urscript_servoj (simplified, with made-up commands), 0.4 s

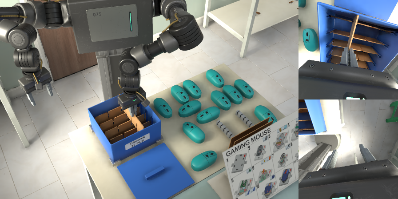R joints 133 50 -123 133 -73 21 -44, 399 -330 1105, 0 0 -100, 53 -85 0, 68. L joints 106 2 -115 108 -61 9 35, 440 28 973, -1 -1 -100, 35 -94 0, 3. Torso joints 783. Base. Camera 1390 -48 2078, -67 11 -73, 18 98 -2
right: servoj([2.3235, 0.8664, -2.1428, 2.3156, -1.2785, 0.3601, -0.7618])
right: rq_move(98)
left: servoj([1.8574, 0.0273, -2.0128, 1.8808, -1.0671, 0.1537, 0.6177])
left: rq_move(249)
set_torso([0.783])
set_base([0.000, 0.000, 0.0000])

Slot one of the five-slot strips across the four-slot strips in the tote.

left: servoj([1.8066, 0.0086, -2.0656, 1.8552, -1.0276, 0.1009, 0.6055])
left: rq_move(242)
set_base([0.000, 0.000, 0.0001])
